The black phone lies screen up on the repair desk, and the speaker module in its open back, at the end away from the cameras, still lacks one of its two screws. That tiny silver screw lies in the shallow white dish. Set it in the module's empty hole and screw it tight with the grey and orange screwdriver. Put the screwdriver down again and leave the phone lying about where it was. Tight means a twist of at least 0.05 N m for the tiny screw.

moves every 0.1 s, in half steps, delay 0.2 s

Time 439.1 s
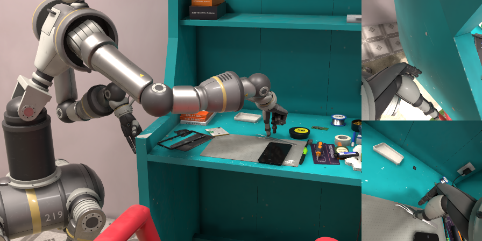C519 R571655658500600500569500572032t512510607i512572608m505537558r492535550l482534545e483612615 L464668675525541412469418453081t513510603i518411604m503411605r489410602l476412586e390663749

Rr500500502l500500501
hold
Rt500503501i500501500l500500501
R499502498l500500502
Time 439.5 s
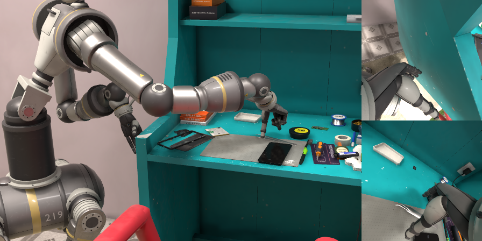C519 R571655658500600500569500572058t512490603i513585605m505537561r492534555l482533548e483612615 L464668675525541412469418453081t513510603i518411604m503411605r489410602l476412586e390663749

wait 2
Rt500502500i500498500
R502502499t500505500i500495500
Rt500507502i500494502
Rt501523502i501479502m500500498r500500498l500500498
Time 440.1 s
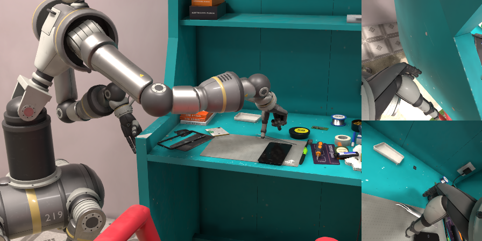C519 R571655658500600500569500572055t512493604i513585605m505537562r492534555l482533550e483612615 L464668675525541412469418453081t513510603i518411604m503411605r489410602l476412586e390663749

Rt500501499i500498497m500500501r499500500l501500500
Rt500498496i500501495m500500501
R500502500t500493493i500507492m500500501r500500501l500500501
Rt500504497i500499500
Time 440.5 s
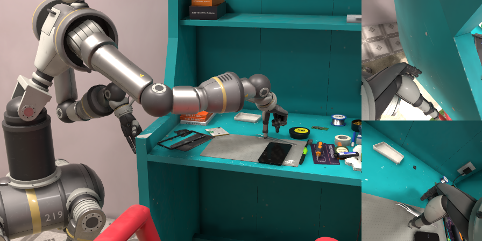C519 R571655658500600500569500572035t513506606i513571606m505537562r491534555l482533549e483612615 L464668675525541412469418453081t513510603i518411604m503411605r489410602l476412586e390663749

Rt501519499i501482499m500500498r500500498l500500498
Rt500500497i500500498m499500500r500500501l501500500
Rt500506499i500493498m500500499r500500499l500500499
R500502500t499489498i499511498m500500501r500500501l500500501
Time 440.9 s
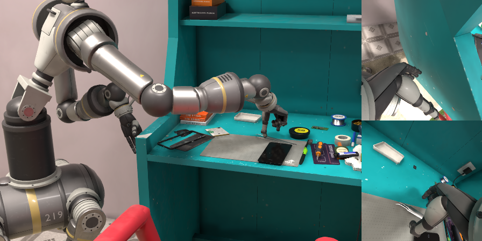C519 R571656658500600500569500572035t513507602i513572603m505537562r492534555l482533550e483612615 L464668675525541412469418453081t513510603i518411604m503411605r489410602l476412586e390663749

Rt499496495i499504495
Rt500496494i500503493
Rt500502494i500499496
Rt501514498i502487498m500500499r500500499l500500499
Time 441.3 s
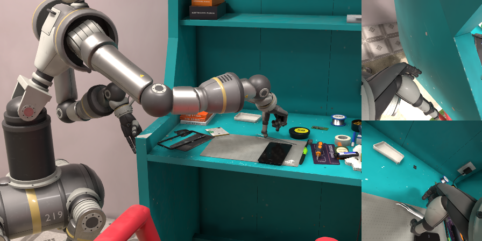C519 R571656658500600500569500572037t513505598i512573598m505537562r492534555l482533550e483613615 L464668675525541412469418453081t513510603i518411604m503411605r489410602l476412586e390663749

Rt500501498i500499499m499500500r500500501l501500500
R500502500t500502496i500498496m500500501r500500501
Rm500500501r500500501
Rt500501498i500501499
